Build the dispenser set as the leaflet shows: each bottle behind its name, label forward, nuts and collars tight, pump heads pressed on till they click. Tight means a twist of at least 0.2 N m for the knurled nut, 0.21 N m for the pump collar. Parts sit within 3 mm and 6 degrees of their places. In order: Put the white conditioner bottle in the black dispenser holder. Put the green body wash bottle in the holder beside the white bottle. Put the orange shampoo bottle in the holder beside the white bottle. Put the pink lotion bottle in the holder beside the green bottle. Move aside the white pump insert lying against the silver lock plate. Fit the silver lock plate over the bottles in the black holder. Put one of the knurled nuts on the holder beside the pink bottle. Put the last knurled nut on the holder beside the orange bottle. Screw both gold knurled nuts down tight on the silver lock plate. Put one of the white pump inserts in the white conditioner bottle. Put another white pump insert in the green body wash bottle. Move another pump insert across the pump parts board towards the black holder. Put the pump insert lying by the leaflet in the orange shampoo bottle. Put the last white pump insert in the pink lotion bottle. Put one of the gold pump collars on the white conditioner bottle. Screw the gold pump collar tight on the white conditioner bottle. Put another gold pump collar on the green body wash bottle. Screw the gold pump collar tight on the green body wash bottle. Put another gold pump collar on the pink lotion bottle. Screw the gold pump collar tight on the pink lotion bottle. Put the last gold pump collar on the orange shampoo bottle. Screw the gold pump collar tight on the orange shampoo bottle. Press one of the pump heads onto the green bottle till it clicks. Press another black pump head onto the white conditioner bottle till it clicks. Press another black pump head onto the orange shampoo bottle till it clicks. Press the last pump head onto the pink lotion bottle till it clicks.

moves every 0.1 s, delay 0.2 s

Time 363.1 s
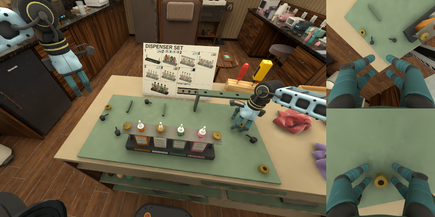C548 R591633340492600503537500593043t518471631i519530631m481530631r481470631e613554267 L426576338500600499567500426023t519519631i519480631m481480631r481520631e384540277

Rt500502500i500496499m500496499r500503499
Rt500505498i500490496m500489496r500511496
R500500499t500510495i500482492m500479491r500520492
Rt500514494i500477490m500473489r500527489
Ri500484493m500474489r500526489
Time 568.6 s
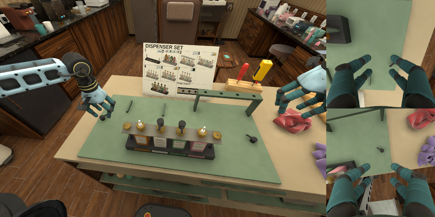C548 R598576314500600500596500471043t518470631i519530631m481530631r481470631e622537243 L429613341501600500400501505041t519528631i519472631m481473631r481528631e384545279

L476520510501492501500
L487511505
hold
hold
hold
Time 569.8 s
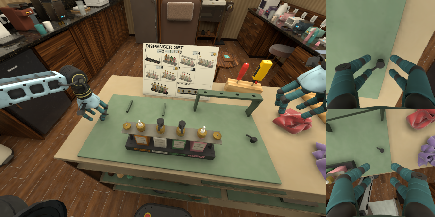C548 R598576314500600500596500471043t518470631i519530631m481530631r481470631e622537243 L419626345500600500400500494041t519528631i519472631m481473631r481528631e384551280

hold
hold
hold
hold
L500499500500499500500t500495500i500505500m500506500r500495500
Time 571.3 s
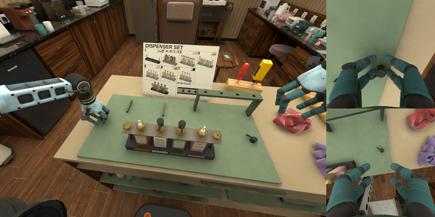C548 R598576314500600500596500471043t518470631i519530631m481530631r481470631e622537243 L419632345500600499400500493013t519514631i519485631m481482632r481521631e385552281

Lt500498499i500504499m500506499r500495499
L500500498501501500500t500493496i500512494m500515494r500485495
L500500499501502500500t500488493i500520489m500524489r500476490
Lt500487493i500520488m500527487r500473488
L500498499500502500500m500526487
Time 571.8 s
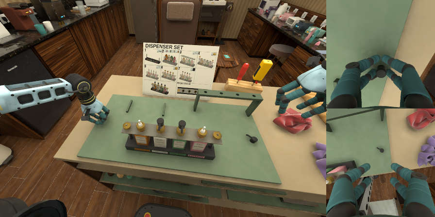C548 R598576314500600500596500471043t518470631i519530631m481530631r481470631e622537243 L419632345500600500400500494000t519507628i519495628m481484631r481519631e385552281

L500491499500507500500t500490495i500516491r500474488
L500483499500516500500
L501475498500528500500
L503471497500537501500
L510468494500544501500
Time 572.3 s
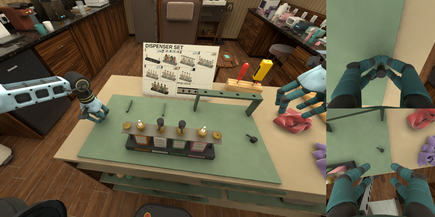C548 R598576314500600500596500471043t518470631i519530631m481530631r481470631e622537243 L419627345500600500401500510000t519506628i519496627m481485630r481519631e384551280

L518467491500546500500
L529467485500547500500
L538468481500548500500e505488505
L544469478500548500500
L547469477500548500500
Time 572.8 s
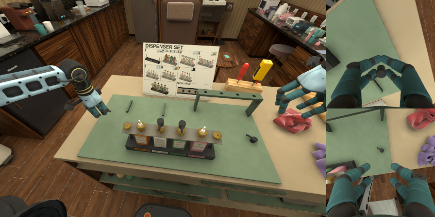C548 R598576314500600500596500471043t518470631i519530631m481530631r481470631e622537243 L428614341500600501429500570000t519506628i519496627m481485630r481519631e384548279

L548469476499547500500
L547469476499547500500
L547469476499548500500
L547469477500548500500e520481517
L547469477500548500500
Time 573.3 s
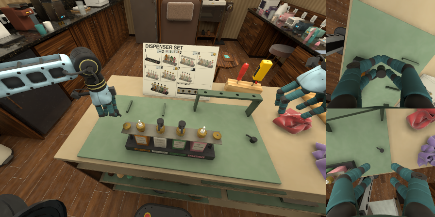C548 R598576314500600500596500471043t518470631i519530631m481530631r481470631e622537243 L448601331500600501492499600000t519506628i519496627m481485630r481519631e388543283

L547469477499547500500
L545471477499545500500
L541473479499541500500
L534478483499534499500
L525484487499525499500
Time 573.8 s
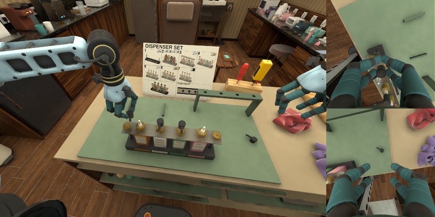C548 R598576314500600500596500471043t518470631i519530631m481530631r481470631e621537243 L467588322499600501556500583000t519506628i519496627m481485630r481519631e398535291

L515491492499515499500
L506495496500507499500
L501498498
hold
hold
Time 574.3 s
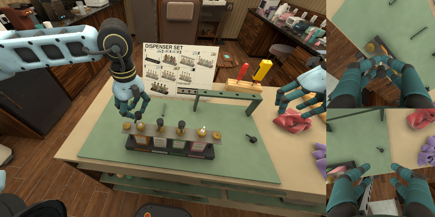C548 R598576314500600500596500471043t518470631i519530631m481530631r481470631e621537243 L474584319500600500574500567000t519506628i519496627m481485630r481519631e402533293

hold
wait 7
L499504498499499500500
L498508498499498499500
L498510498499498499500
L498509498e498501499
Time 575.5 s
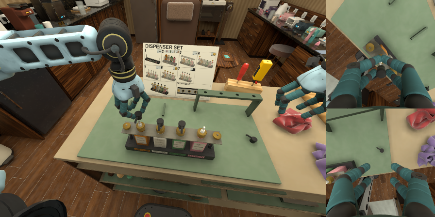C548 R598576314500600500596500471043t518470631i519530631m481530631r481470631e621537243 L474585319500600499573500568000t519506628i519496627m481485630r481519631e402533293

hold
L499503499
hold
hold
hold
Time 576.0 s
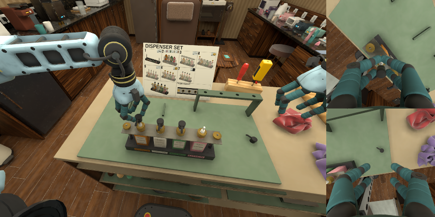C548 R598576314500600500596500471043t518470631i519530631m481530631r481470631e621537243 L474587319501600499572500569000t519506628i519496627m481485630r481519631e401534293

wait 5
L498501499
L498502499
L499502499
L499502499
L499503499
L499503499
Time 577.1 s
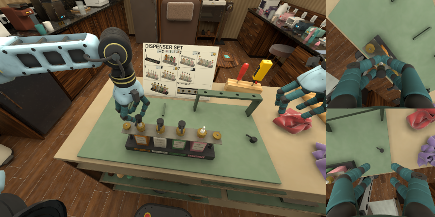C548 R598576314500600500596500471043t518470631i519530631m481530631r481470631e621537243 L474588319501600499573500569000t519506628i519496627m481485630r481519631e401534293

L499503499
L499503499
L499503499
L499503499
hold
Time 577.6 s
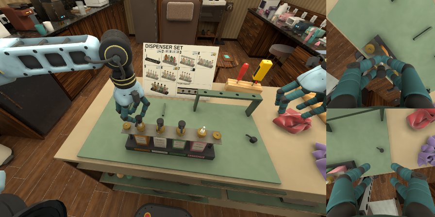C548 R598576314500600500596500471043t518470631i519530631m481530631r481470631e621537243 L474589319501600499573500569000t519506628i519496627m481485630r481519631e401534293

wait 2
L499502499t500487493i500519487m500530483r500469484
Lt500482490i500526481m500536477r500463478
L499503499t500482489i500527480m500537476r500462476
L499504499t500482489r500462476
L499505499m500537475
L499506499
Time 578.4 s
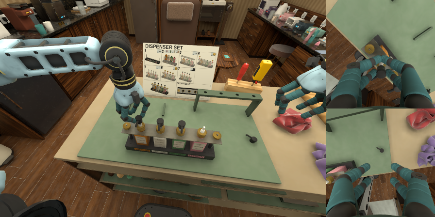C548 R598576314500600500596500471043t518470631i519530631m481530631r481470631e621537243 L474590319501600499573500569000t519506628i519496627m481485630r481518630e401535293

L499506499
L499507499
L500507499
L500507499
L499506499
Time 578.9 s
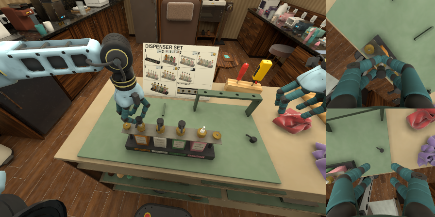C548 R598576315500600500596500471043t518470631i519530631m481530631r481470631e621537243 L474591319501600499572500569000t519506627i519496627m481485630r481518630e401535294

L499505499
L499503499m500537476
hold
hold
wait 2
L499500499500500500500
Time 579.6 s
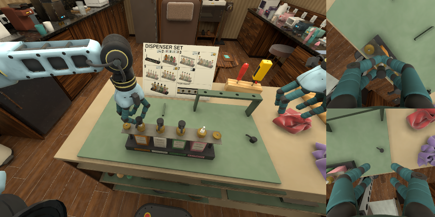C548 R598576315500600500596500471043t518470631i519530631m481530631r481470631e621537243 L474591319501600499572500569000t519506627i519496627m481485630r481518630e401535294

hold
hold
hold
L499500499
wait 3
L500502499t500483490i500526481m500536477r500463478
L500503499500499501500t500492495i500515490m500526486r500472486
L500504499t500508501i500495500m500505497r500492497
Lt500518504i500480504m500491501r500506501
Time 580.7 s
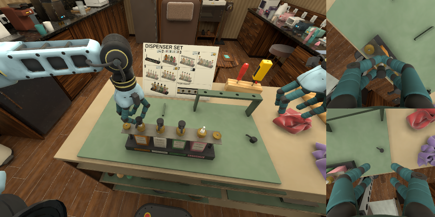C548 R598576314500600500596500471043t518470631i519530631m481530631r481470631e621537243 L474591319501600499572500569000t519506628i519496627m481485630r481518630e401535294

L499503499t500517503i500479504m500490501r500507501
Lm500490501r500508501
Lm500495500r500504500
Lm500499500r500501500
hold
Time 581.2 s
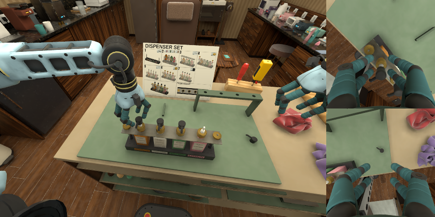C548 R598576314500600500596500471043t518470631i519530631m481530631r481470631e621537243 L474592319501600498572501570032t519524631i519476631m481474631r481526631e401535294

hold
R500512501500499500500t500503500i500496500m500496500r500504500 L494491502t500505500i500495500m500495500r500505500
R501526504500497500500t500507499i500490498m500490498r500510498 L485482505
R503543507500495500500t500503499i500496499m500496499r500504499 L470477511501500500500r500504500
R504556510500493500500t500499500i500502500m500502500r500498500 L455477516
